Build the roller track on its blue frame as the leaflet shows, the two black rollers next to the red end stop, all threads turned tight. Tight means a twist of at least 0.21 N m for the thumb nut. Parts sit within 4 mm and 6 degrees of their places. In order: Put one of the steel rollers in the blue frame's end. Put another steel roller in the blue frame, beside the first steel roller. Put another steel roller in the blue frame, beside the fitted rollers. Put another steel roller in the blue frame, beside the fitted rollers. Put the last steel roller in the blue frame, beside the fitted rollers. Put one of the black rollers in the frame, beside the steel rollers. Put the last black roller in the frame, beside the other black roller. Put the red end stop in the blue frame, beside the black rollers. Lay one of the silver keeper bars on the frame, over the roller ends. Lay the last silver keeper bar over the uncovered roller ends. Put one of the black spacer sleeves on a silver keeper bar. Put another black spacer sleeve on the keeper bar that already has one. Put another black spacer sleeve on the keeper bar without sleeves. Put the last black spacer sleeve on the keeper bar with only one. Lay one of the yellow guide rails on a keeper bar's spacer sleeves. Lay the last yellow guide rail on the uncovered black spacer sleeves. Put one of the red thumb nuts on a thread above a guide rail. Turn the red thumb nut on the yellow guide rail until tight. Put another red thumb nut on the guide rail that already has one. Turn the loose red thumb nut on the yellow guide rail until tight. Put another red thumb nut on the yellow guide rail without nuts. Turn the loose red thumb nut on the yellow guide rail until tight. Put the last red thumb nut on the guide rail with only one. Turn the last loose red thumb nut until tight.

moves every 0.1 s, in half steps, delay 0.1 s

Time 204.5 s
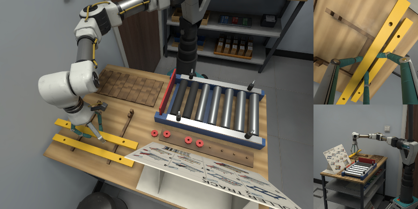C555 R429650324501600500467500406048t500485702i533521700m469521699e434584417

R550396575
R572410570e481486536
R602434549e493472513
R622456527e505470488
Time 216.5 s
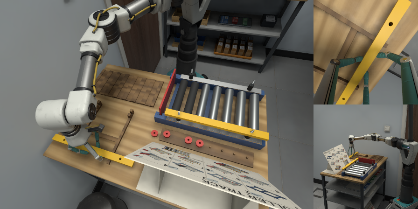C555 R424664310500600500467500406048t500485702i533520699m468520699e447582401

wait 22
Re513504485
R503496506e513504485
Re513504485
R501498506500502500500e513506485
R501496506e515506485
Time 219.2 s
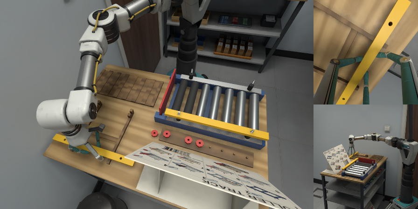C555 R425664310500600500467500406048t500485702i533520699m468520699e446582402

R501488506e515506487
R501466506e509502487
R501434506e509496491
R501398506e511492489
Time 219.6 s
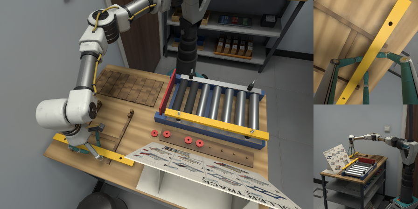C555 R425663310500600500467500406048t500484702i533519699m468520699e446582402

R501372506500500500500e518492481
R501358506e529494470
R501354506
R501354506
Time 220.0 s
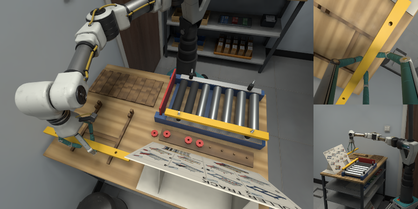C555 R425644310500600500467500406048t500484702i533519699m468520699e446580402

R503356506
R507356509
R517370511e586442437
R533400517
